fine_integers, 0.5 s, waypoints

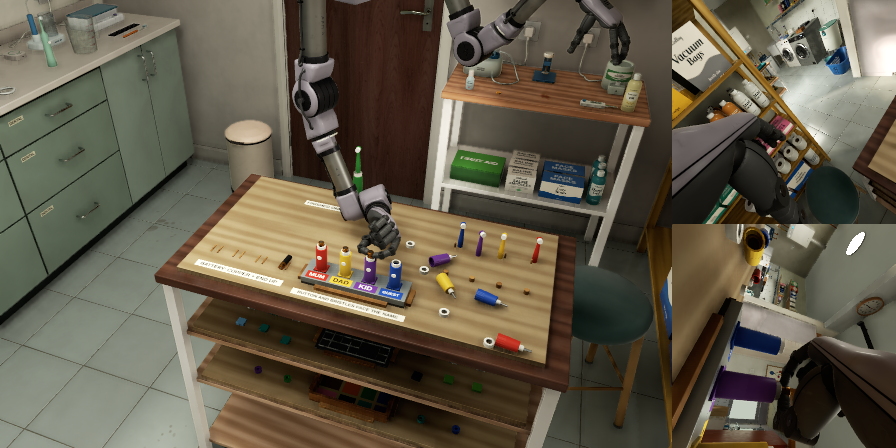R 340 -382 118, 10 -98 -17, 93 3 37, 2, tips 15 33 108, 22 56 109, 5 45 62, -12 43 56, -28 40 51. L 520 278 461, 0 0 -100, -100 0 0, 96, tips 15 12 123, 26 -105 124, 5 -106 125, -16 -106 122, -40 -102 103. Base. Camera 975 -1224 953, -54 61 -58, 75 66 0
34031,-38196,11799,14432,10856,-7843,220,1465,3349,10796,2168,5602,10928,500,4536,6236,-1175,4264,5609,-2772,4002,5079,52011,27846,46087,-22217,22210,-2,9600,1501,1197,12309,2592,-10543,12444,500,-10619,12530,-1611,-10633,12169,-3972,-10202,10318,0,0,0

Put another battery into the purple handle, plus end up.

34029,-38208,11812,14425,10846,-7846,854,1485,2805,10752,2232,6208,10900,500,4454,6291,-1169,4216,5705,-2761,3956,5175,52010,27844,46088,-22218,22211,-1,9600,1500,1197,12309,2592,-10542,12444,500,-10619,12530,-1612,-10633,12168,-3972,-10202,10318,-5,-1,0
